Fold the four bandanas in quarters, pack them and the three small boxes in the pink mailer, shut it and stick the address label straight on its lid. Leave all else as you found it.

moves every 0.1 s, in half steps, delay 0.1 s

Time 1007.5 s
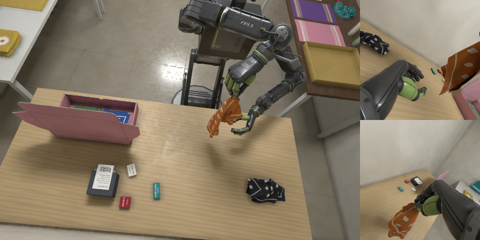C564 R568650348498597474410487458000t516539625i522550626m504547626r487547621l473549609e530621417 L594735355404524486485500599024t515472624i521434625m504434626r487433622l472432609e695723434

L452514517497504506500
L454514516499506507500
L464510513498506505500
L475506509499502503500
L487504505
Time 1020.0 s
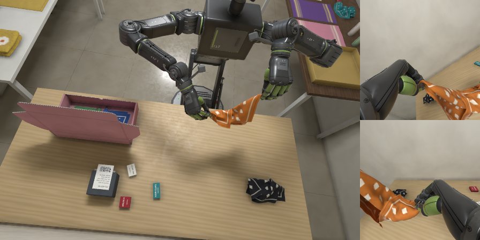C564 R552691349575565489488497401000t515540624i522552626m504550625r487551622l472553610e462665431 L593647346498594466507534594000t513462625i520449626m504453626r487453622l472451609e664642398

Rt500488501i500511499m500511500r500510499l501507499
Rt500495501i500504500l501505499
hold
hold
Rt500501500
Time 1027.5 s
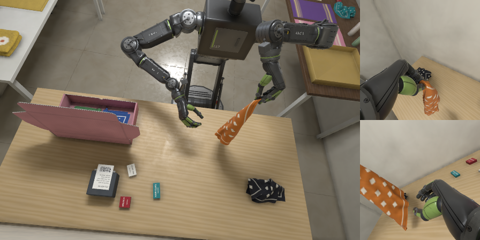C564 R549721356589533468467500406026t515526625i521567626m504567625r487568621l472570609e458700444 L589648343471588461417498556000t513462625i520450625m504453626r487453622l472451609e648626405

L500500500503478514500e483492503
L500500500504478516500e483484510
L500498500503476517500
L499500503502476515500
L500500500502476515500
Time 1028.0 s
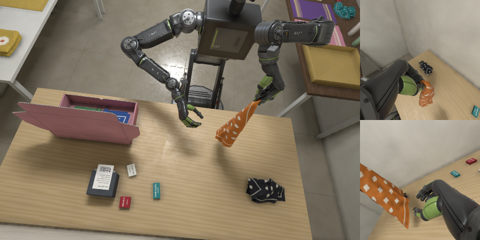C564 R549721356589533468467500406026t515526625i521567626m504567625r487568621l472570609e458700444 L588648342468584457408483536000t513462625i520450625m504453626r487453622l472451609e644624406

L500500500503478517500
L500500500503478517500
L500500500503478514500e481494503
L500500500503478514500e481488511
L499498503501482513500
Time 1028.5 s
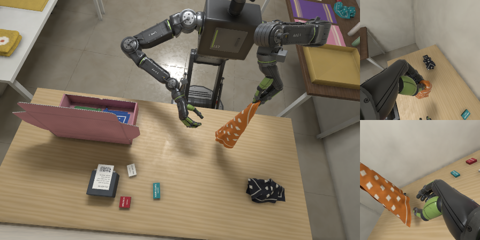C564 R549721356589533468467500406026t515526625i521567626m504567625r487568621l472570609e458700444 L587649341466581453406470517000t513462625i520450625m504453626r487453622l472451609e641625405

L501496502500486509500
hold
hold
hold
hold
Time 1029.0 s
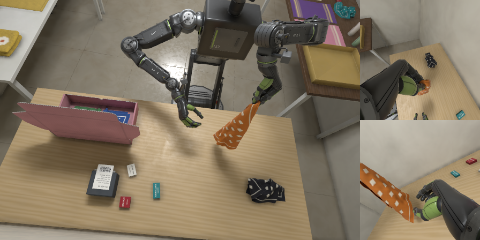C564 R549721356589533468467500406026t515526625i521567626m504567625r487568621l472570609e458700444 L586648341466580451407465509000t513462625i520450625m504453626r487453622l472451609e639624406

hold
hold
hold
hold
hold
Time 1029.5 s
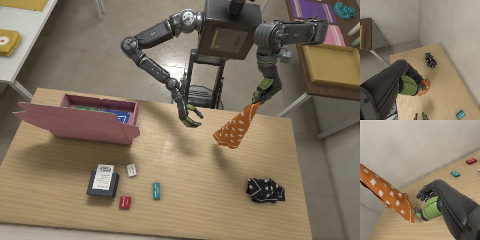C564 R549721356589533468467500406026t515526625i521567626m504567625r487568621l472570609e458700444 L586648341466580451407465509000t513462625i520450625m504453626r487453622l472451609e639624406

hold
hold
hold
hold
hold
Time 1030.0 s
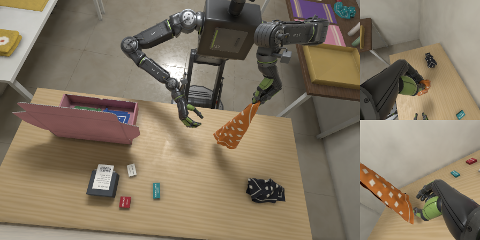C564 R549721356589533468467500406026t515526625i521567626m504567625r487568621l472570609e458700444 L586648341466580451407465509000t513462625i520450625m504453626r487453622l472451609e639624406

hold
hold
hold
hold
hold
L502498503498510492500
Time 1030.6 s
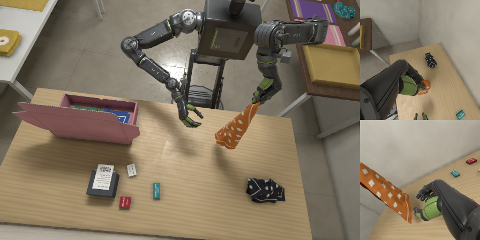C564 R549721356589533468467500406026t515526625i521567626m504567625r487568621l472570609e458700444 L586648341466580451407465509000t513462625i520450625m504453626r487453622l472451609e639624406

L501498502495520482500
L501498502495524478500
L501498502495526478500
L500498500495526478500
L503496501493524479500
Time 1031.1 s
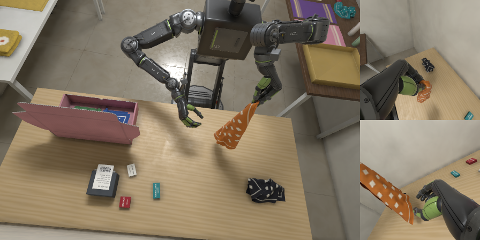C564 R549721356589533468467500406026t515526625i521567626m504567625r487568621l472570609e458700444 L586649341470583454406483529000t513462625i520450625m504453626r487453622l472451609e640623407

L503496501493524479500
L501498502495524478500e504492507
L499498503495524478500
L498496501496524480500
L501498502496524480500
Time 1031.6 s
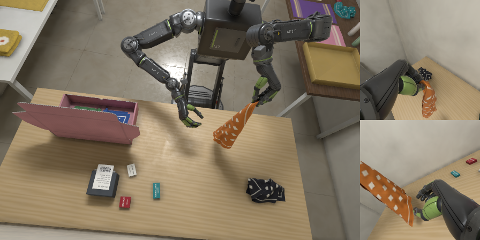C564 R549721356589533468467500406026t515526625i521567626m504567625r487568621l472570609e458700444 L586649340478586455414504551000t513462625i520450625m504452626r487453622l472451609e642621408

L501498502493524479500
L501498502493526479500
L501498502495526478500
L501498502495524478500
L501498502495524478500e511494508
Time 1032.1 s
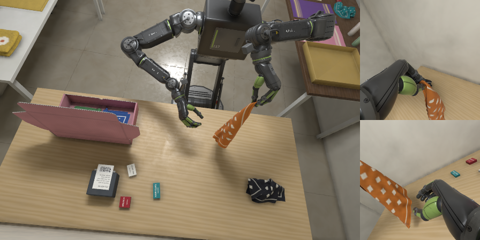C564 R549721356589533468467500406026t515526625i521567626m504567625r487568621l472570609e458700444 L585649340485588454432524569000t513462625i520450625m504452626r487453622l472451609e646621409

L501498502496524480500
L499498503494524481500
L501498502493524479500
L501498502495524478500
L501498502495526478500
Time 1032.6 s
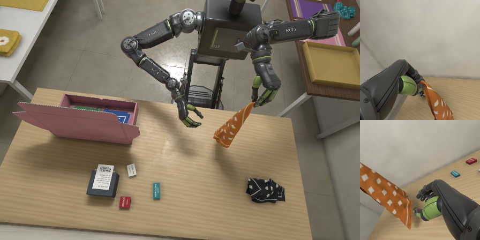C564 R549721356589533468467500406026t515526625i521567626m504567625r487568621l472570609e458700444 L585649340493587452456540580000t513462625i520450625m504452626r487453622l472451609e650620411

L501498502494524481500
L502498503496514489500
hold
hold
hold
